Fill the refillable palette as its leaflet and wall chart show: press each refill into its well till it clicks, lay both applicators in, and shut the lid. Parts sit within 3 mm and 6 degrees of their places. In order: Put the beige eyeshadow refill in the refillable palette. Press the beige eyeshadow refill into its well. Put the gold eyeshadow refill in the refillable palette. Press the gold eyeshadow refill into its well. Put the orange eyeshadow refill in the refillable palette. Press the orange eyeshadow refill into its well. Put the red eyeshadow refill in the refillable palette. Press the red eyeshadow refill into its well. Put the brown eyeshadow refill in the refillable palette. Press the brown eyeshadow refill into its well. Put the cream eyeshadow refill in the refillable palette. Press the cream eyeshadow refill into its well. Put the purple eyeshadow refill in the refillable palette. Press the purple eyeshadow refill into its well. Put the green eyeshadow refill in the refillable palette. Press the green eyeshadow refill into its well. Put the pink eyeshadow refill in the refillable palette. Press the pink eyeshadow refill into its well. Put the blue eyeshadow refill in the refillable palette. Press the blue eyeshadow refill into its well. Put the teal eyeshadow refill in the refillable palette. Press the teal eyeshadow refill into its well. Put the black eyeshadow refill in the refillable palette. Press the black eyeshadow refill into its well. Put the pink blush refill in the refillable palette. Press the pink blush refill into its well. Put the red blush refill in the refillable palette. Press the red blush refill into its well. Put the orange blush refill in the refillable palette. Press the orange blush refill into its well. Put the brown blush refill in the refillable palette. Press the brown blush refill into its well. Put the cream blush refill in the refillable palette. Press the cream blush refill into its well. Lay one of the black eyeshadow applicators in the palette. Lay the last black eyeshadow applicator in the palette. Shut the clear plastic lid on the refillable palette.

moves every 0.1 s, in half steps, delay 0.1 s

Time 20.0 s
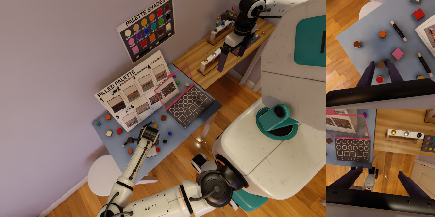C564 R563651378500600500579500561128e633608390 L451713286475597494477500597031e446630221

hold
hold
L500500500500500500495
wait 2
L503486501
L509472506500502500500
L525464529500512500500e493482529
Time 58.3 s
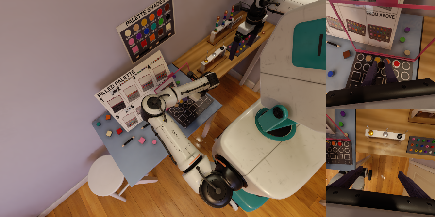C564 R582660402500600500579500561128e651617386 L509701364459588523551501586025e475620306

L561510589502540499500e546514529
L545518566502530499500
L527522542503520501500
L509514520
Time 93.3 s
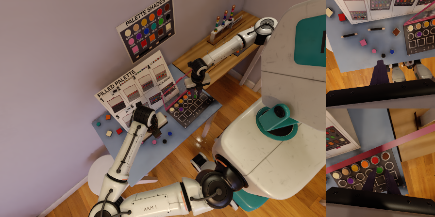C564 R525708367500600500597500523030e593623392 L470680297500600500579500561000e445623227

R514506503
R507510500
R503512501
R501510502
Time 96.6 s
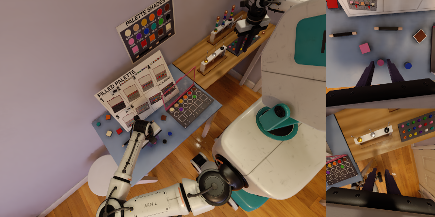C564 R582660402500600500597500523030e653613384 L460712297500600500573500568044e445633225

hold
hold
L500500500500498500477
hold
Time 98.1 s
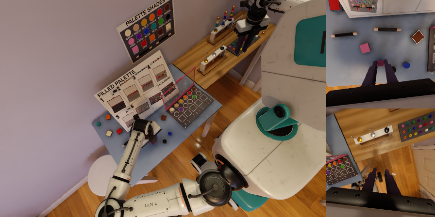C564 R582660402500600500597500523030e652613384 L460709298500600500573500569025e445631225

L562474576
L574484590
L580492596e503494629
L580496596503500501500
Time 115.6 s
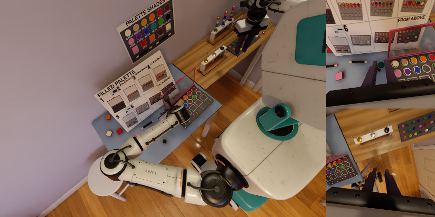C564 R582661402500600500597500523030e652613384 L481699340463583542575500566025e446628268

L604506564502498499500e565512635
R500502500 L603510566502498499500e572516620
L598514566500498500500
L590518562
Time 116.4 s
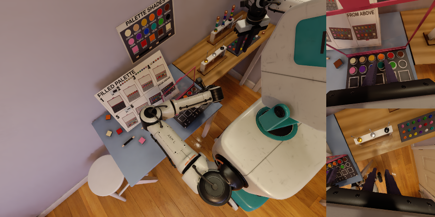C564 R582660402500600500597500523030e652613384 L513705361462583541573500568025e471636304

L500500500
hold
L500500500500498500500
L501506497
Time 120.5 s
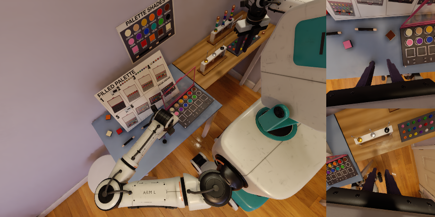C564 R582660402500600500597500523030e652613384 L478701305496600506573499569044e443630239

L478520464491500494500
L489512483
L495506493
hold
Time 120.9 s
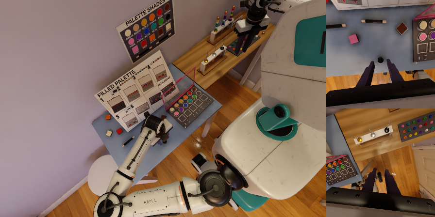C564 R582660402500600500597500523030e652613384 L474704298500600501573499569044e444630229

L500500500
L500502500
L501516502
L503532501
L502536499
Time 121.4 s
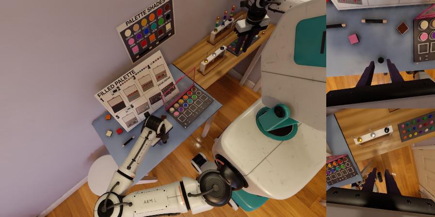C564 R582660402500600500597500523030e652613384 L474705298500600500573500569044e444631229

L500530500
L500520500
L500512500
L498506501
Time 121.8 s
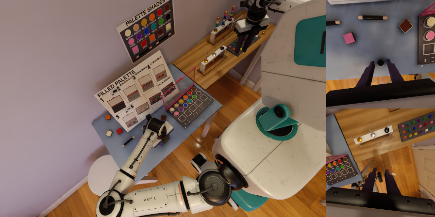C564 R582660402500600500597500523030e652613384 L475712298500600500573500569044e444633230

hold
hold
L500500500500500500477
hold
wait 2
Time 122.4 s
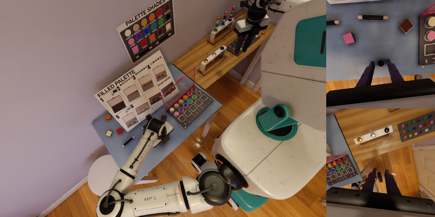C564 R582660402500600500597500523030e652613384 L474713298500600500573500569044e444633230

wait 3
L500500500500500500495
hold
hold
L500484500
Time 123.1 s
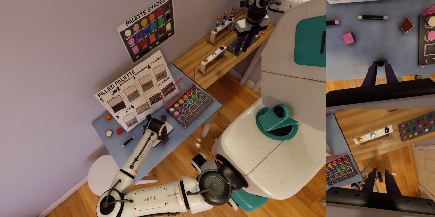C564 R582660402500600500597500523030e652613384 L474713298500600500573500569025e444633230

L503470505
L521464527
L542466554
L556476578e494492613
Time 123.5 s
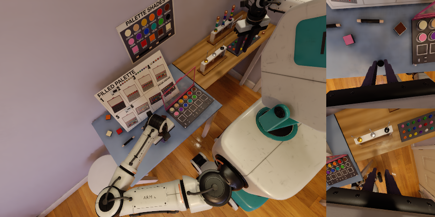C564 R582660402500600500597500523030e652613384 L477706302500600500573500569025e444632233

L568486592e505494632
L574492597e519496637
Re502498499 L575496599
L573496600
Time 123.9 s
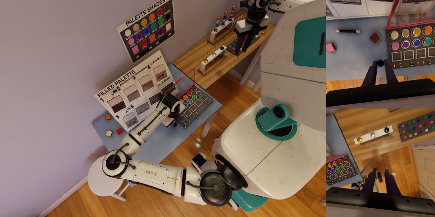C564 R582660402500600500597500523030e652613384 L492704322499600499573501569025e445631261

L574496602
L575498599503500501500
L573498600
L573498600
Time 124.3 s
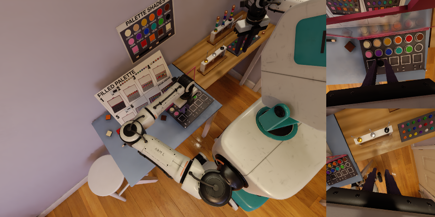C564 R582660402500600500597500523030e652613384 L508703344499600499572501569025e456631287

L572500599
L568504596
L564510590
L547518569
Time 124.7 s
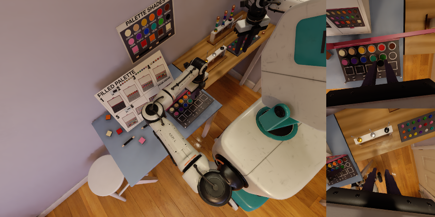C564 R582660402500600500597500523030e652613384 L524703365499600499572501569025e474632306

L526522545e542508522
L509516523e518502509
L500506507502500499500
hold
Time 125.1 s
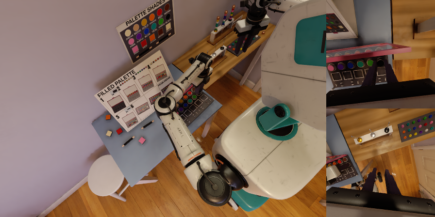C564 R582660402500600500597500523030e652613384 L530706374499600500572501569025e485634313

hold
L500508500500502500500
L500514500
L500514500
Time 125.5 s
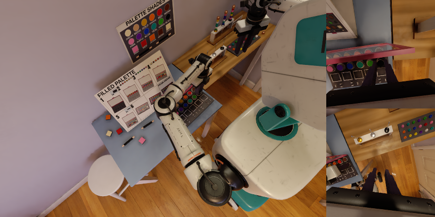C564 R582660402500600500597500523030e652613384 L530708374500600500573500568025e485635313

L500510500
L500506500
L500504500500500500515
L500502500500500500505
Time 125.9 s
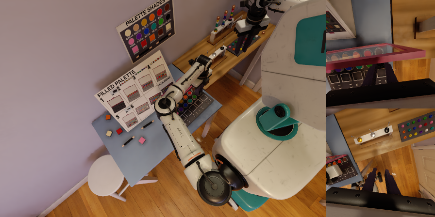C564 R582660402500600500597500523030e652613384 L529710374500600500573500568025e485636313

hold
hold
hold
hold
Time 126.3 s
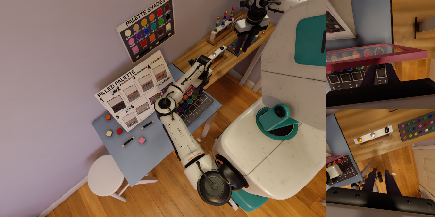C564 R582660402500600500597500523030e652613384 L530710374500600500573500568030e485636313

hold
L500494500
L498490497
L489492488
L480498482
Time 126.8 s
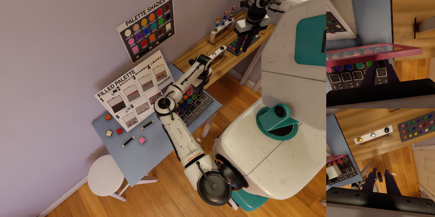C564 R582660402500600500597500523030e652613384 L529708373500600500573500568030e485635313

L480502485
L489508491
L497512495
L499512498
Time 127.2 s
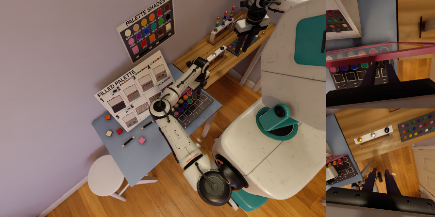C564 R582660402500600500597500523030e652613384 L526709370500600500573500568030e481636310

L499508498
hold
hold
L499492498
L495476496500500500520
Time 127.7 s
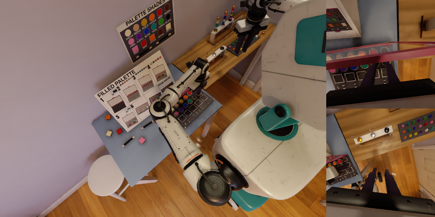C564 R582660402500600500597500523030e652613384 L526710370500600500573500568030e480636310

L479466480501500502500
L460466459502498503500e448472466
L438474441
L423482429501496502500
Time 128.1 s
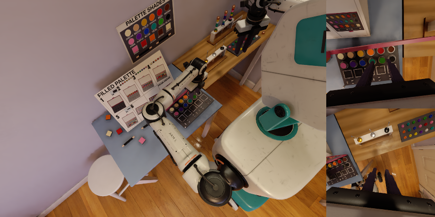C564 R582660402500600500597500523030e652613384 L520703364498600502573500569050e474632307

L415490425
L414494423500496500500
L414496423498496501500e435488411
L412496424498496501500
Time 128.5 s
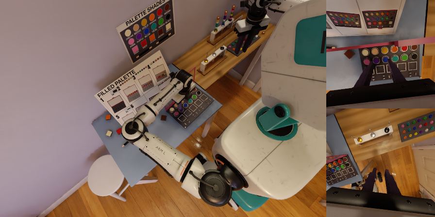C564 R582660402500600500597500523030e653613384 L501701347498600504571499571050e457631289

L413496426498496501500
L412496427498496501500
L410498428497496499500
L409498431497496499500
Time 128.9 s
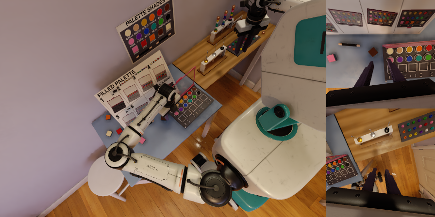C564 R582660402500600500597500523030e652613384 L482700331497600504568499573050e446629267

L409498431497496499500e484494402
L409500431496496498500e490494407
L408500432496496498500e498498412
L409502434497496499500e504500417
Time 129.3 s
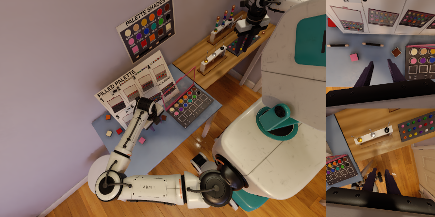C564 R582660402500600500597500523030e653613384 L462700316499600502566499575050e443629245

L414504438497496499500e506500428
L422510442497496499500e508502441
L442518457497496499500
L465522473
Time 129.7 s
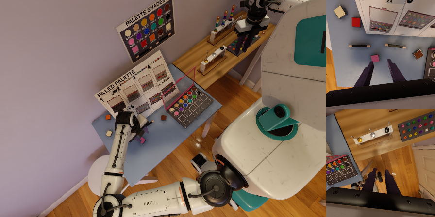C564 R582660402500600500597500523030e653613384 L444701303500600501564499577050e444629228

L484514487
L495504496
hold
hold
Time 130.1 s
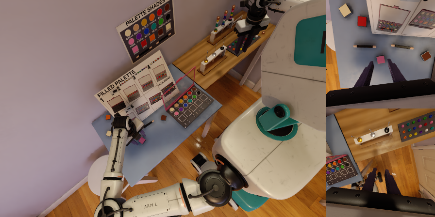C564 R582660402500600500597500523030e652613384 L441704300500600500564500577050e445630225

hold
L501518502500496500500
L501536502500494500500
L500538500500494500500
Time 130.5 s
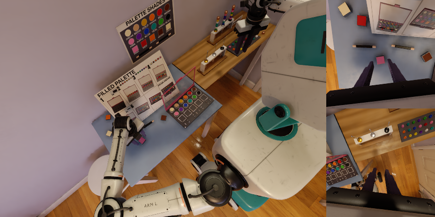C564 R582660402500600500597500523030e652613384 L441707300500600500562500578050e445631226

L500528500
L500520500
L498514501
hold
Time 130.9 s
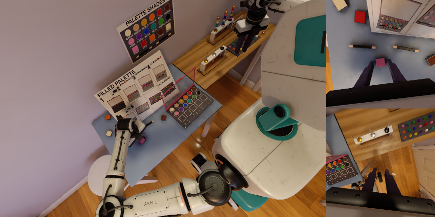C564 R582660402500600500597500523030e652613384 L441712300500600500561500580050e445632226

hold
L502500499500500500477
hold
L500500500
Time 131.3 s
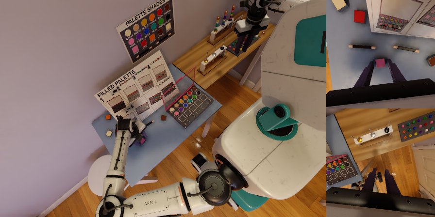C564 R582660402500600500597500523030e652613384 L441713300500600500561500579050e445633227

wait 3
L500500500500500500495
hold
hold
L500484500
L504470502
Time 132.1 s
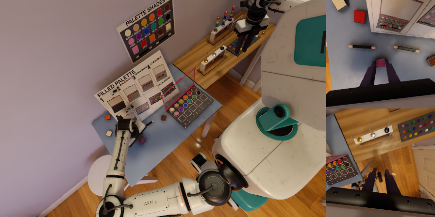C564 R582660402500600500597500523030e652613384 L441713300500600500561500580031e445632226

L525466512500502500500
L549468525500504500500
L572474538500506500500e492492542
L588484547500508500500e491490557
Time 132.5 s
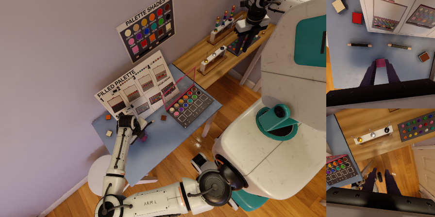C564 R582660402500600500597500523030e652613384 L447706303500600500562500579031e444631228

L594492550500508500500
L596494548499508498500
L596496548501508497500
L596498548501508497500
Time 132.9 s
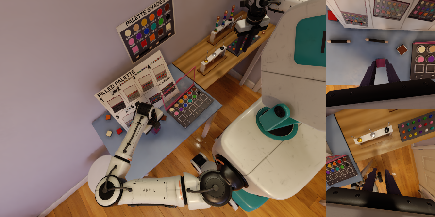C564 R582660402500600500597500523030e652613384 L466703314499600500566501575031e443630243

L596498548502508499500e513496593
L594498550502506499500e519496596
L588504547502506499500
L579510541502506499500
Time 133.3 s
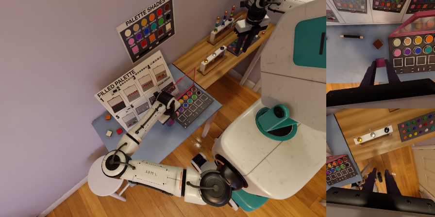C564 R582660402500600500597500523030e652613384 L487703325499600500570501571031e445630263

L559516530502506499500
L536518521
L517512510
hold
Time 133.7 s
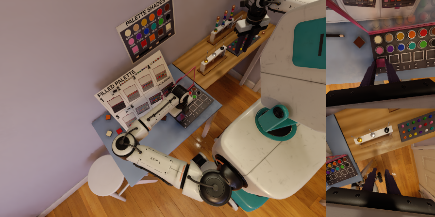C564 R582660402500600500597500523030e652613384 L501706332500600500573500568031e450633277

hold
hold
L500508500
L502516499
